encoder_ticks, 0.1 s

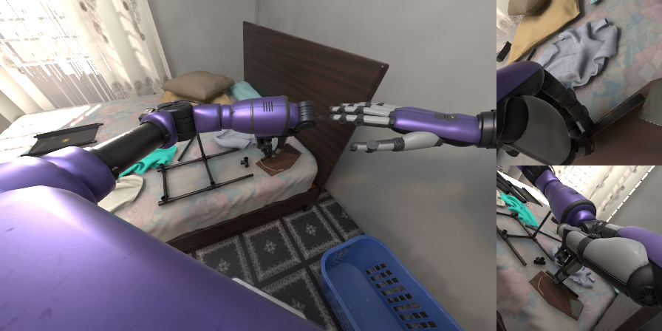R joints 69 43 -35 107 97 -67 -29, 778 -166 271, 10 39 -91, 24 88 40, 85, tips 120 154 151, 60 256 163, 10 275 171, -40 259 164, -86 217 143. L joints 95 17 -85 80 47 -112 121, 906 203 47, -3 2 -100, -43 -90 0, 10, tips 26 -64 217, 42 -100 220, 11 -100 219, -18 -75 98, -39 -73 89. Torso joints 143. Camera 220 33 670, 63 29 -72, 41 -91 -1
2837,2534,1652,3260,3154,1284,1721,85,120,154,151,60,256,163,10,275,171,-40,259,164,-86,217,143,3126,2242,1079,2959,2587,777,3420,10,26,-64,217,42,-100,220,11,-100,219,-18,-75,98,-39,-73,89,143

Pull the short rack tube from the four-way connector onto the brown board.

2836,2534,1653,3260,3155,1285,1720,86,121,154,151,60,256,163,10,275,170,-40,259,164,-86,216,144,3131,2243,1058,2956,2601,797,3431,0,30,-89,209,39,-85,215,10,-89,214,-18,-76,98,-38,-73,89,143
